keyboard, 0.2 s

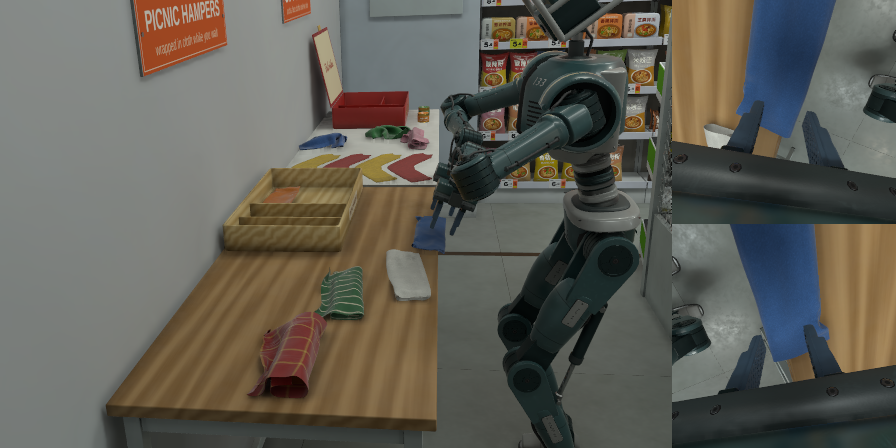R 277 656 1936, -34 94 4, -93 -34 13, 44. L 257 656 1780, -34 94 6, 93 35 -14, 44. Base. Camera 706, -1 34 94, 100 4 0

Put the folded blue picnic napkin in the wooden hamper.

R> d10 f2 j6 L> d9 f2 s1 i1 j6
